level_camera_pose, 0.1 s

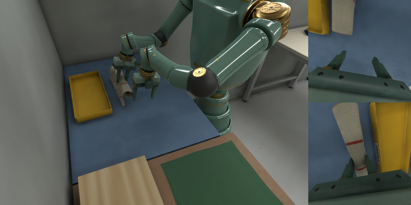R -173 607 845, -26 96 -12, -89 -29 -34, 31. L -53 601 702, -16 98 -7, 92 18 34, 80. Base. Camera 683, 0 67 74, 100 1 0
R457652461474596488411471466031 L487650426484598493592518534080 B500500500

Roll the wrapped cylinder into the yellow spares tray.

R448651460470594486412467465022
